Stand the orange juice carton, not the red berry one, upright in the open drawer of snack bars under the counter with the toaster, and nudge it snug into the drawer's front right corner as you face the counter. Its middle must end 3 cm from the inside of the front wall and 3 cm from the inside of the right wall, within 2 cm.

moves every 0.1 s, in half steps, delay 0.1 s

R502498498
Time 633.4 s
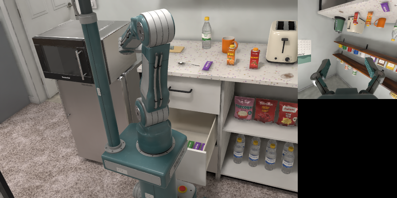C531 R510605542590526535459522589070

R506498502502504502500
R512500507504510506500
R519504515504516510500
R531508523505524512500
R542512534509530514500
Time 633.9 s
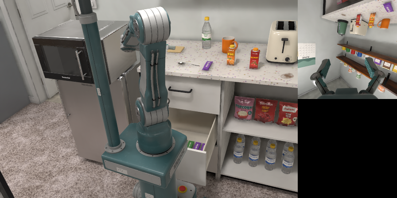C531 R513606544591530528466518592070

R554516543511534517500
R562518549515536519500
R564518551521538521500
R564518551527538523500
R564520553531540523500
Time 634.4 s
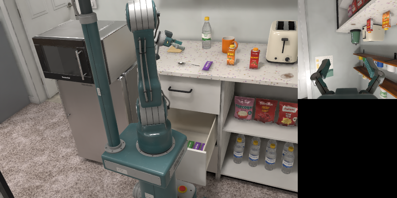C531 R528611557590544502497500600070

R566520553535542524500
R564520553539544524500
R564518553541546522500
R564518553543546522500
R564518553545546522500
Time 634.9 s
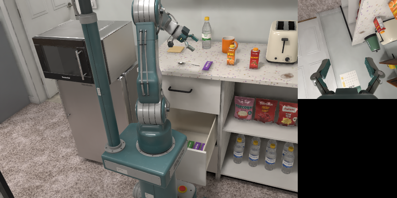C531 R545617572575565487540472587070

R564518553545546520500
R562518551545546520500
R564518553547548520500
R564518553545548520500
R562518553545546520500
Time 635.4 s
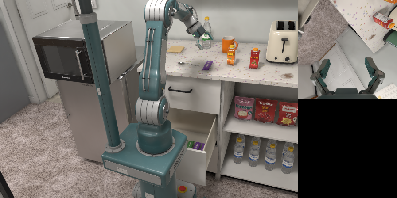C531 R562623588554584489578455543070

R562518553545544520500
R562518553543542518500
R563520555541542518500
R563520555541540518500
R562522553539536518500
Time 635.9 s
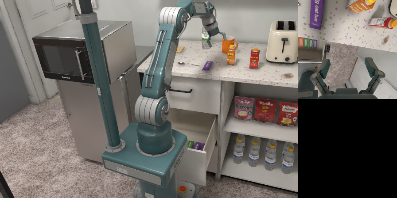C531 R579629603536593506593465490070

R562524555539534516500
R560524553537530512500
R558522553536528510500
R552520546532524509500
R542516538528520509500
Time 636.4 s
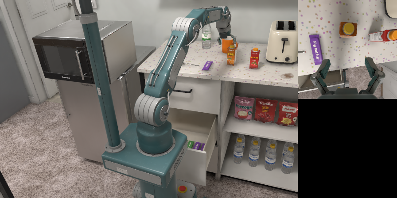C531 R595636618528592528588487454070

R531510527522514507500
R519506517516510505500
R508500508510506504500
R502498502
hold
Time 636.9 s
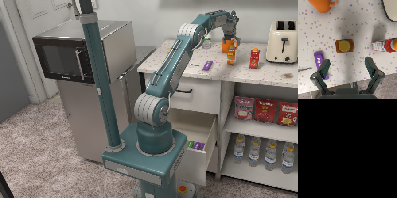C531 R601638624526588539583500444070

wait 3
R498496498
R498494498
R498494496
R498494496
hold
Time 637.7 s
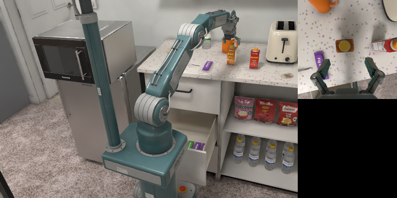C531 R601638624526588539583500444070

hold
R500506504
R504516510
R505532518500498500500
R509542522500496500500
R509546524
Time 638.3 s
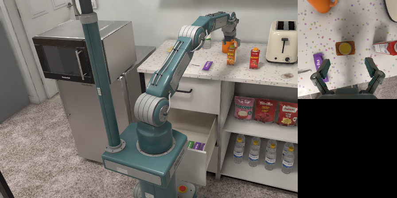C531 R602642626526588539583500445070

R511542521
R509538516
R509534512
R508522510
R504512506
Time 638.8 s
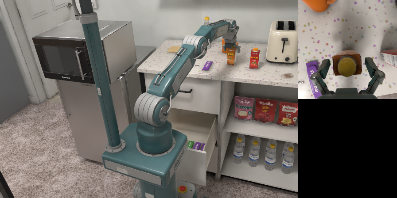C531 R605654632525588539584500446070

R502504500
R500500498
hold
R498498498500500500473
hold
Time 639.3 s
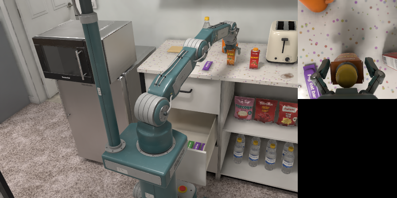C531 R606656633525588539584500446070

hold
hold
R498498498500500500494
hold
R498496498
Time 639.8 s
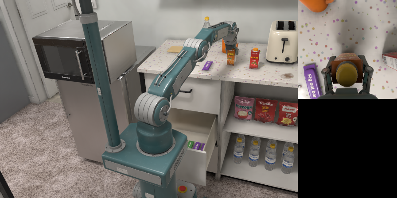C531 R605656633525588539584500446046

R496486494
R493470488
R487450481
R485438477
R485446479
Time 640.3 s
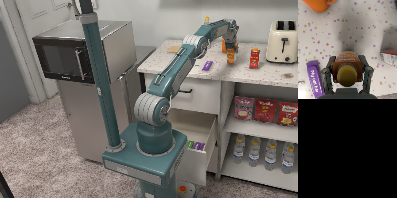C531 R604651631525588539584500446046

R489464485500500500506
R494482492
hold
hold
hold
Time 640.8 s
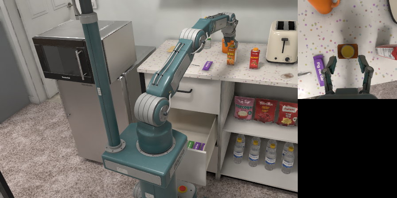C531 R602643628526588540584500446046

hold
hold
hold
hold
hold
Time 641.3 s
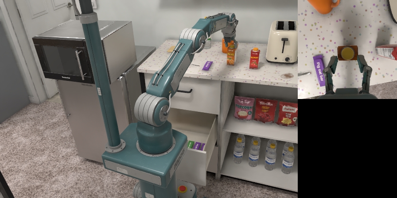C531 R602643628526588539584500446042

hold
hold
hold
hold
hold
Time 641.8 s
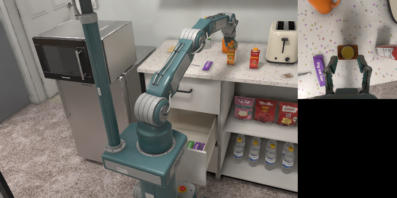C531 R602643628526588539584500446042

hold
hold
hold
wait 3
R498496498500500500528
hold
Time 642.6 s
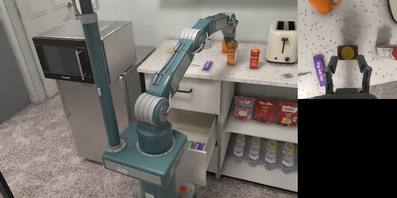C531 R602643628526588539584500446042

hold
hold
hold
hold
R500498498
R500502498
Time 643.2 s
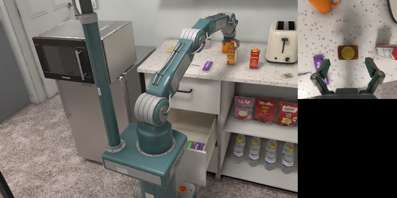C531 R602643628526588539584500446070

R502508500
R504516502
R508522506
R510528510
R509534512
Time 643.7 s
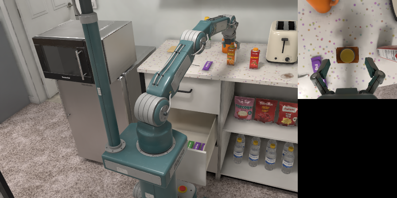C531 R603647630525588539584500446070

R509534512
R507528512
R506520508
R502510504
hold
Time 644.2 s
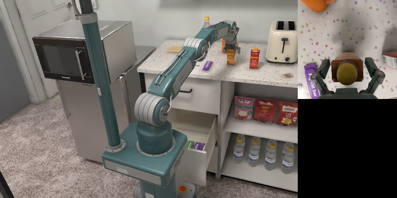C531 R605655633525588539584500446070

hold
R500496498500500500473
R500496498
hold
hold
